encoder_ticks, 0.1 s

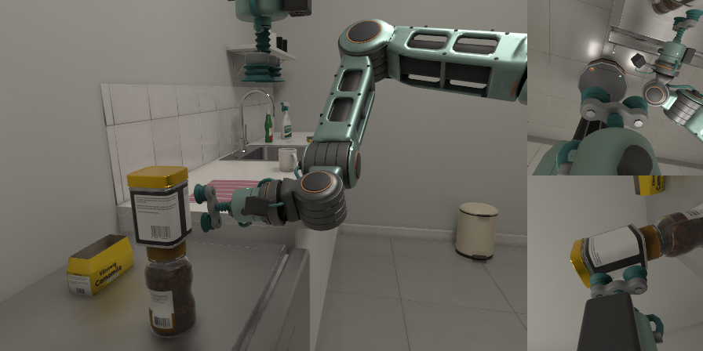R joints 107 26 39 115 -17 80 28, 640 -143 222, 99 0 -12, -12 0 -99, 40. L joints 149 -6 50 84 48 -63 3, 494 -13 410, 0 0 -100, 0 -100 0, 40. Torso joints 744. Camera 395 347 399, 27 -94 -23, -96 -27 -3
3269,2339,2488,3360,1856,2964,2367,40,3747,1985,2619,3008,2595,1332,2079,40,744

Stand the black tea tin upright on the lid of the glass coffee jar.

3307,2311,2437,3428,1835,3025,2398,40,3747,1985,2618,3008,2594,1332,2078,40,744
